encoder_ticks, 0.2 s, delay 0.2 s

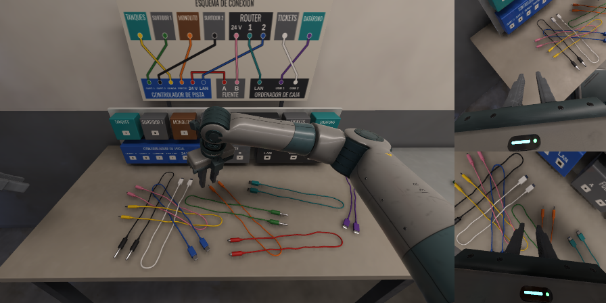R joints 84 13 -81 102 72 -89 54, 603 67 127, 24 15 -96, 54 -84 0, 30. L joints 78 98 -69 108 109 -67 -26, 499 559 220, 47 -32 -82, -57 -83 0, 30. Torso joints 648. Base. Head 0 36. Camera 140 1 590, 81 0 -59, 0 -100 0
3005,2197,1130,3205,2868,1033,2664,30,2936,3166,1265,3274,3292,1290,1749,30,648,0,0,2048,2047,2458

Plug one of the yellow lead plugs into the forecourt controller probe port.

2977,2051,1086,3023,2834,1076,2645,30,2937,3166,1267,3274,3293,1288,1750,30,647,0,0,2048,2046,2457
